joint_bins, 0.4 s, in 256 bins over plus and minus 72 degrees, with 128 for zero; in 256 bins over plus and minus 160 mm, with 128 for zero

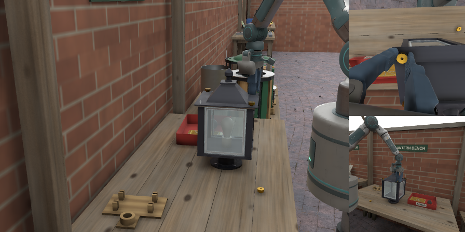R joints 41 35 107 -1 38 -30, 426 -352 304, 0 -1 -100, 19 98 -1, 22. Torso joints 327. Base. Camera 169 1272 684, 34 -90 -29, -94 -35 -1

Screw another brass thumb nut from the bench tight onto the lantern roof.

128 130 125 128 130 216 55 128 128 128 128
